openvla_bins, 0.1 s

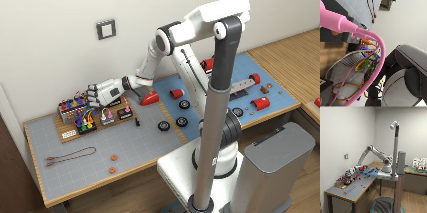R -342 -56 1658, -81 -8 58, -50 62 -61, 0, tips 24 52 155, 26 78 157, 9 63 94, -14 59 84, -30 58 76. Base. Camera 1269, -1 -69 -73

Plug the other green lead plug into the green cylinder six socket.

127 128 129 128 128 128 0 128 129 128 128 127 128 128 128 127 128 129 127 128 128 127 128 128 128
